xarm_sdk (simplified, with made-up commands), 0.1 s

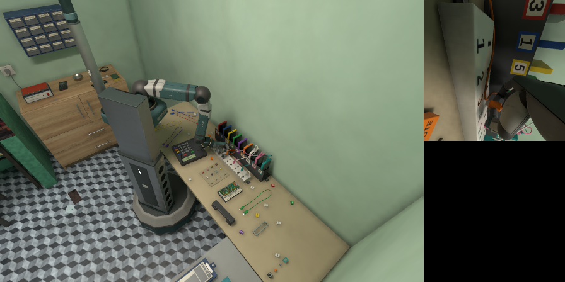R 178 -505 47, -35 -74 -58, 87 -48 9, 4, tips 16 34 106, 18 60 108, 7 45 63. Base. Camera -797 -754 1249, 64 24 -73, 37 -93 1
arm.set_servo_cartesian([177.8, -505.3, 46.6, 170.9, 54.2, 53.6])
arm.set_gripper_position(35)
arm.move_thumb(15.8, 33.6, 105.9)
arm.move_index(18.2, 60.0, 107.6)
arm.move_middle(6.7, 45.1, 62.9)
base.move(0.0, 0.0, 0.0)

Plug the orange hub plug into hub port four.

arm.set_servo_cartesian([176.8, -505.7, 44.5, 171.1, 54.3, 53.7])
arm.set_gripper_position(0)
arm.move_thumb(17.3, 36.9, 104.9)
arm.move_index(19.2, 54.7, 105.4)
arm.move_middle(6.7, 45.2, 62.4)
